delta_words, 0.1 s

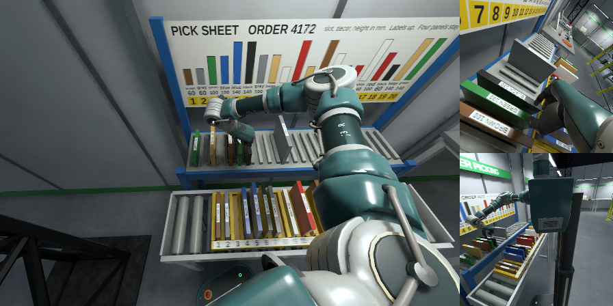R 56 546 477, -1 100 9, 100 0 3, 14, tips 15 26 124, 15 67 125, 6 43 74, -10 41 66, -22 39 60. Base. Head -26 52. Camera 1579, 0 79 61, 100 0 0

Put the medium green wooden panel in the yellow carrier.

R left 10 down 1 away 42 tipaway 0t499500500i500500500m500500500l500500500 E501499
